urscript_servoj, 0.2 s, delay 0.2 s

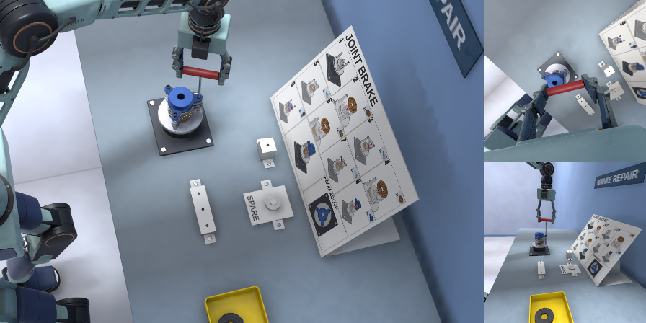R joints -27 28 -10 88 5 65 128, 529 174 1037, 1 0 -100, 92 -39 0, 78. Torso joints 353. Base. Camera 278 -641 2384, 19 39 -90, 96 -25 9
servoj([-0.4664, 0.4804, -0.1814, 1.5302, 0.0939, 1.1337, 2.2418])
rq_move(111)
set_torso([0.353])
set_base([0.000, 0.000, 0.0000])

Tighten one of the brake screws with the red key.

servoj([-0.4844, 0.4825, -0.2063, 1.5321, 0.1067, 1.1319, 2.3534])
rq_move(130)
